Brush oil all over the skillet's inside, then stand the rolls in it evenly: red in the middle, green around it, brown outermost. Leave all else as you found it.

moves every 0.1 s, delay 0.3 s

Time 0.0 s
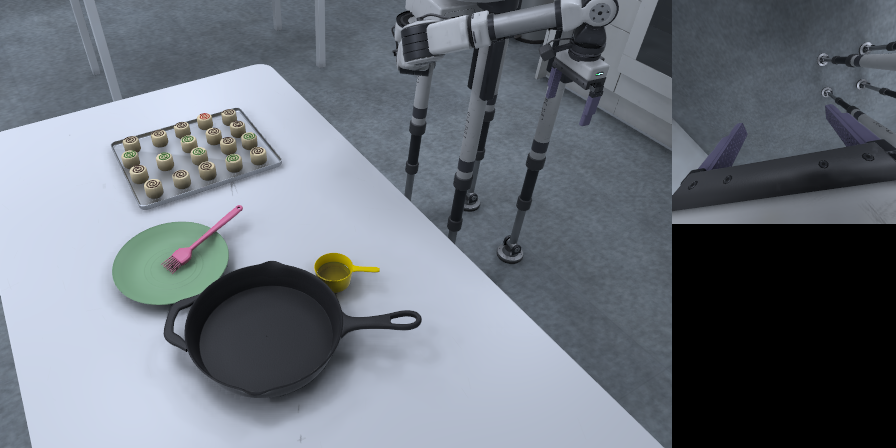C543 R627678527499600499465500594110e548651557

hold
R500499500
R500496500e500496500
R500492500e500492500
R500488500e500487500
R500485500e500484500
R500481500e500481500
R500477500e501479500
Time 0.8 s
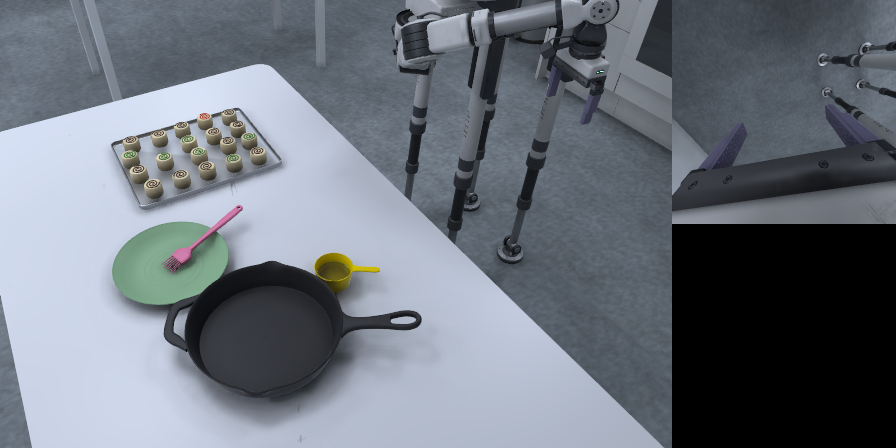C543 R627676527499600499465500594110e548650557

R500474500e502477501
R500475500e502477501
R500478500e501478500
R500478500e500478500
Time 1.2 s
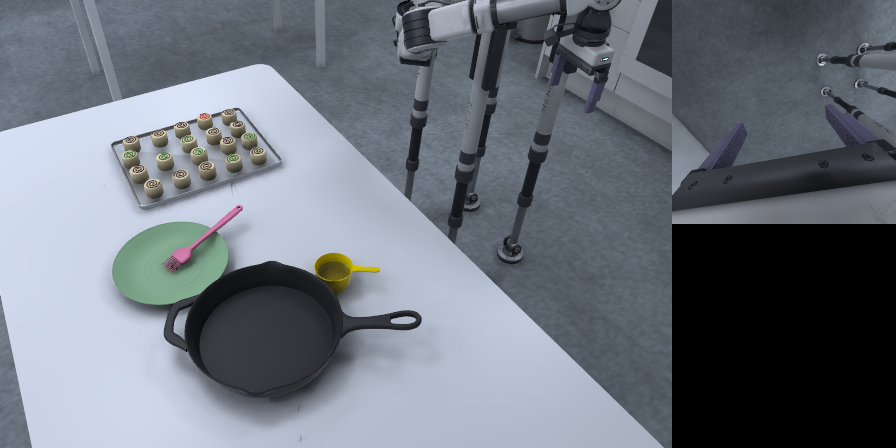C543 R627669527499600499465500594110e548643557

R500478500e500478500
R500479500e500479500
R500480500e500479500
R500480500e500479500
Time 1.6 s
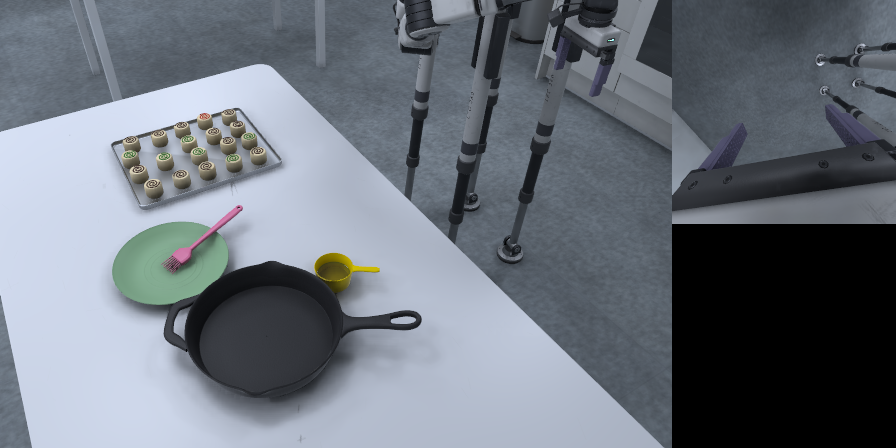C543 R627659527499600499465500594110e549633557

R500480500e500479499
R500479500e500479499
R500477500e500477500
R500477500e500477500
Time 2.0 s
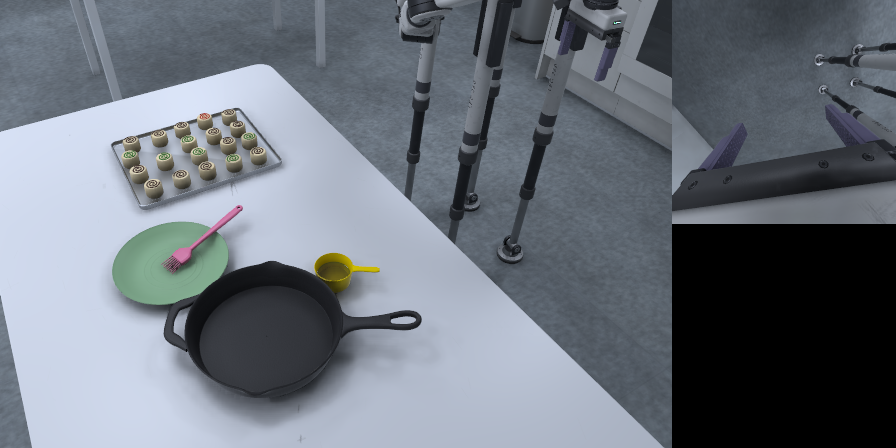C543 R627650527499600499465500594110e549625557

R500476500e500477500
R500478500e500478500
R500479500e500478500
R500480500e500478500
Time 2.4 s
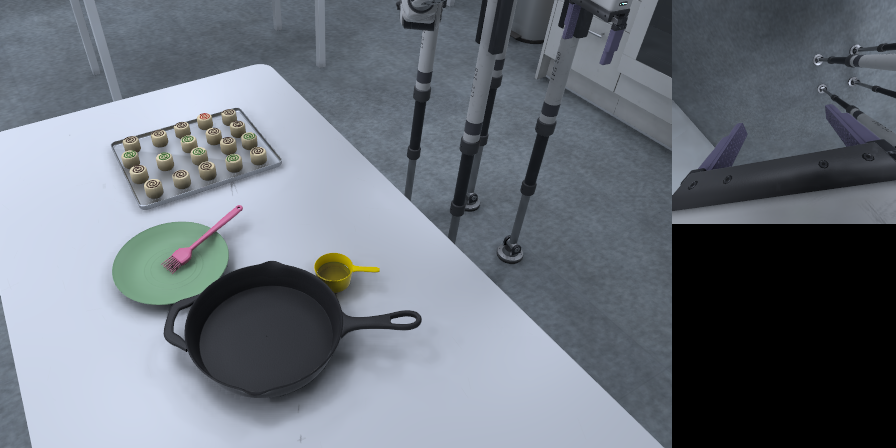C543 R627641527499600499465500594110e548616557

R500477500e500478500
R500478500e500478500
R500479500e500478500
R500479500e500478500
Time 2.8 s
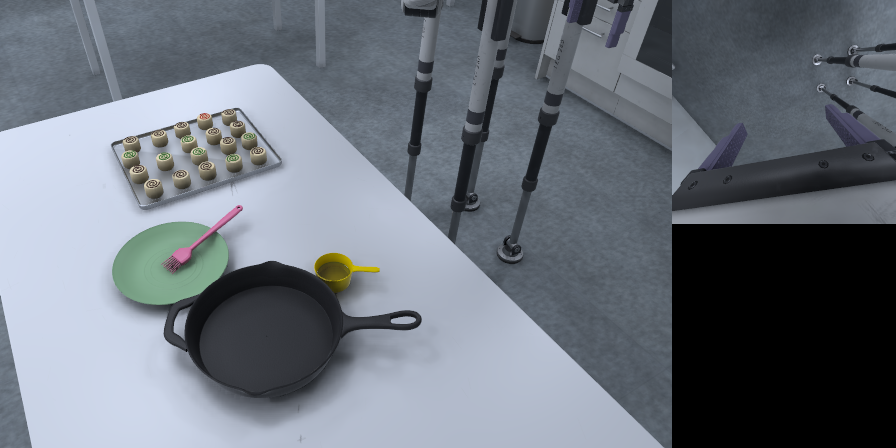C543 R627632527499600499465500594110e548607557

R500478500e500478500
R500477500e500478500
R500478500e500478500
R500478500e500478500
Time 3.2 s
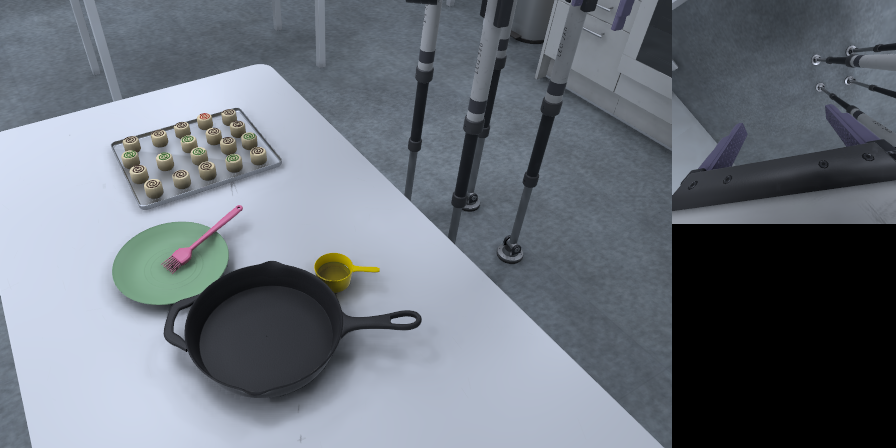C543 R627623527499600499465500594110e548598557

R500479500e500479500
R500480500e500479500
R500479500e500479500
R500479500e500479500
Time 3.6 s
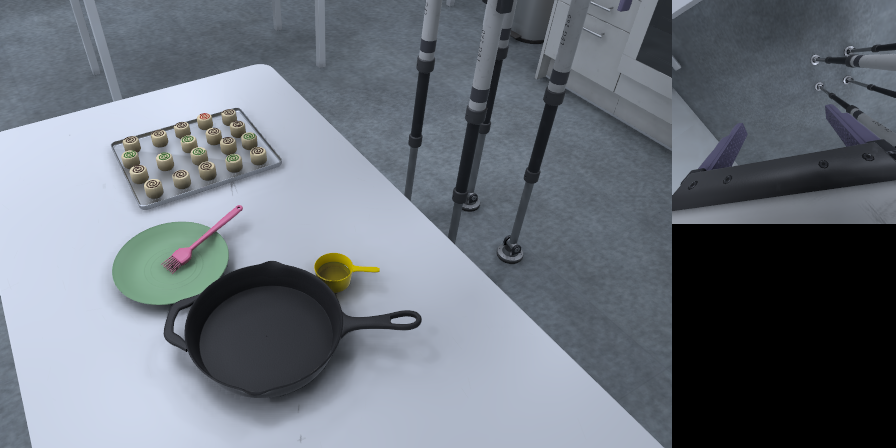C543 R627614527499600499465500594110e548589557

R500478500e500479500
R500479500e500479500
R500479500e500479500
R500481500e499480499
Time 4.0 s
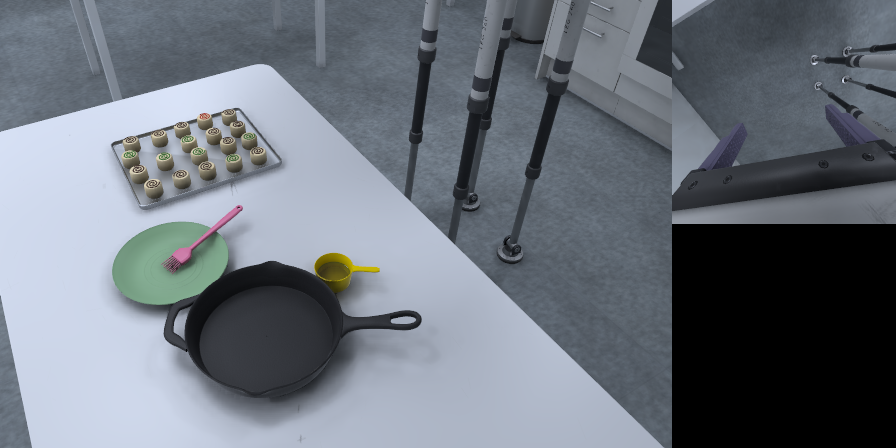C543 R627606527499600499465500594110e548580557

R500484500e498480498
R500488500e498484499
R500492500e499490500
R500495500
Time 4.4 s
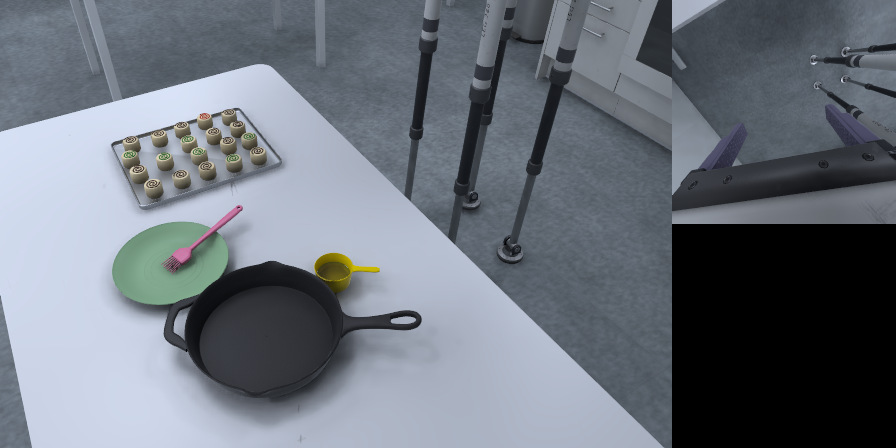C543 R627597527499600499465500594110e548572557

hold
R500499500
hold
hold
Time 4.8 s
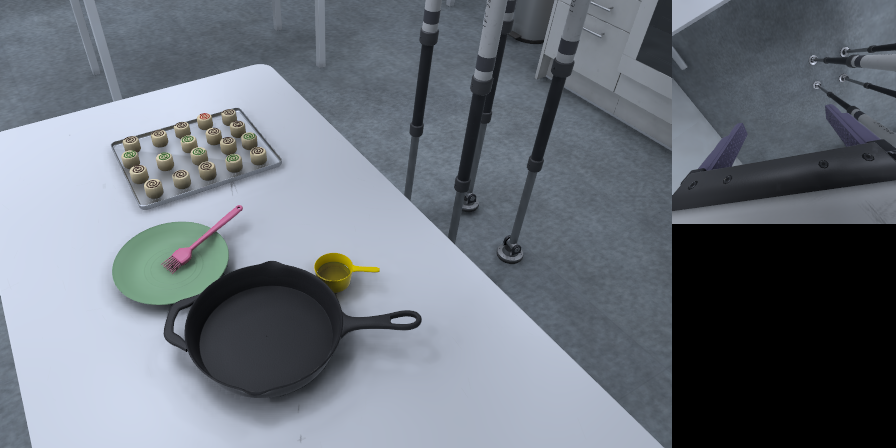C543 R627594527499600499465500594110e548567557

B501501500
B505504502
B512510504
B520517508
B528524510
B535530513
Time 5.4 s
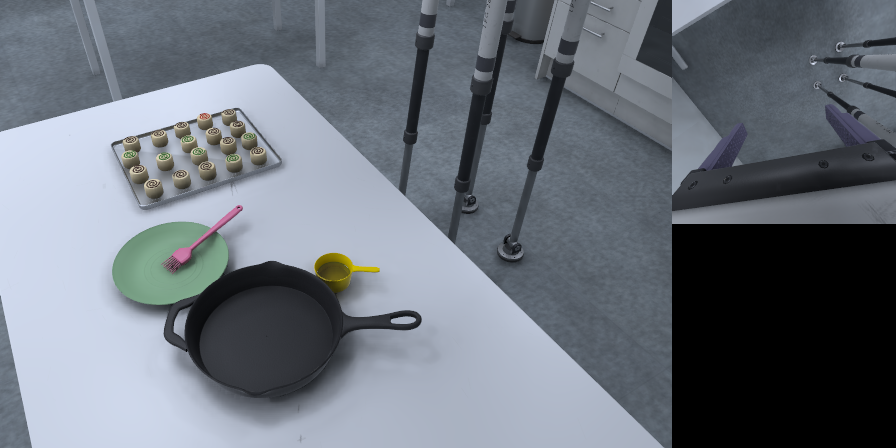C543 R627594526499600499465500594110e548567556

B540535515
B545539517
B548542518
B551544518
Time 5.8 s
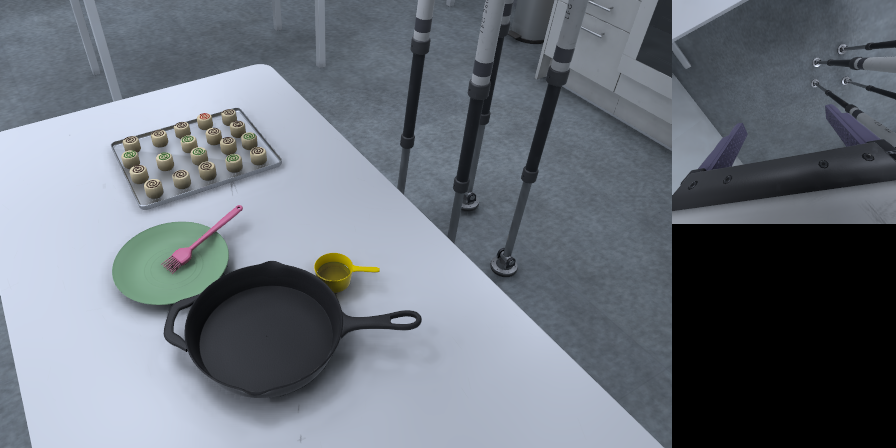C543 R624594515499600499463500593110e544567543

B551545519
B551545519
B550544518
B547541517
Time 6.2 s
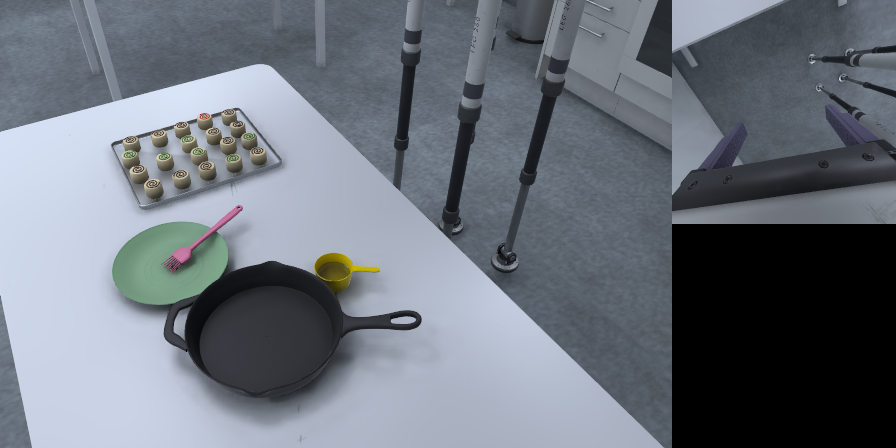C543 R618594493499600499458500591110e537567517

B543537516
B538533514
B532528512
B525522509
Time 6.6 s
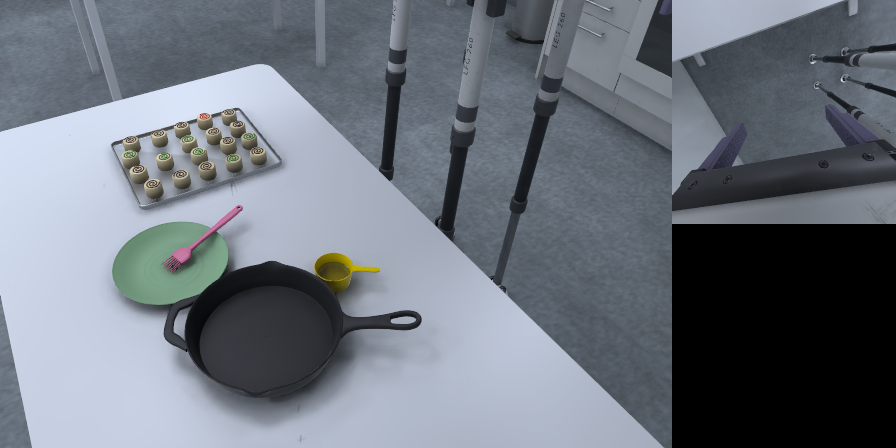C543 R614594469500600499454500589110e532567489

B517515507
B510508504
hold
hold
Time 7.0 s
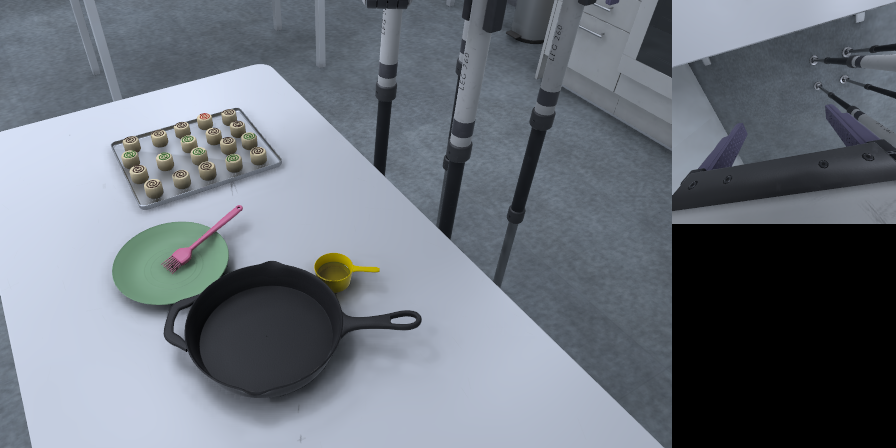C543 R612594454500600500450500587110e529567471

hold
hold
hold
R474505503500508504460
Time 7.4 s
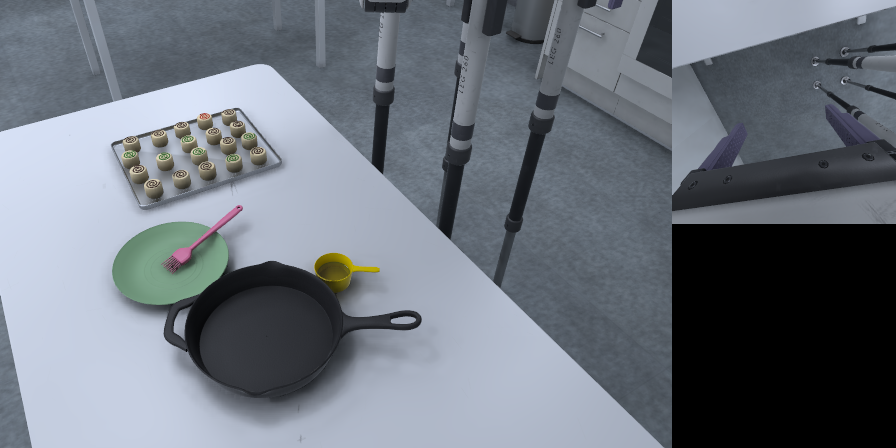C543 R611594451500600499450500587110e528567468

R448511507499516507460
R433517509498521509460
R434520509498522510500
R437524509498523511460
